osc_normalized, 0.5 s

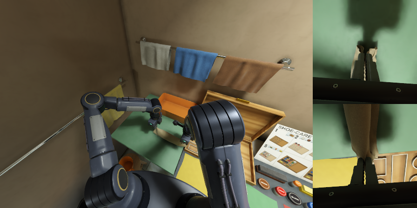R 400 -76 69, 0 1 -100, 97 -26 0, 3. L 460 139 69, -1 0 -100, 97 -26 -1, 3. Base. Head 15 45. Camera 52 22 735, 68 18 -71, 26 -97 0

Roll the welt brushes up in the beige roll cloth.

[-0.011, 0.001, 0.059, 0.000, 0.000, 0.000, 0.92, -0.010, 0.001, 0.060, 0.000, 0.000, 0.000, 0.93, 0.000, 0.000, 0.000, 0.000, 0.000]
